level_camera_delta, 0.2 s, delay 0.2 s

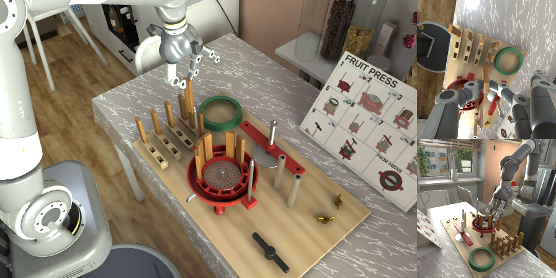R -92 613 750, 5 100 8, 61 -9 79, 6, tips 0 -16 175, 30 104 173, 0 13 177, -30 108 169. Camera 899, -4 76 65, 100 5 0

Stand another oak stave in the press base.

R567506435500442500494t500518492i500505497m500473486r500491506
